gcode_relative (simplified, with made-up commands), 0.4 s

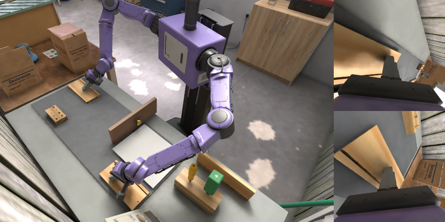R 569 -310 799, 74 -12 -66, 65 -11 75, 0. L 644 307 799, 39 -53 -75, 44 -61 66, 0. Base. Camera 677 723 1624, -39 -55 -74, -83 55 4

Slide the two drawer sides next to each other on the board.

T1 G91 G1 X-9.0 Y35.4 Z-1.0 A0.0 B0.0 C0.0 S0.2
T2 G91 G1 X12.0 Y-44.8 Z0.0
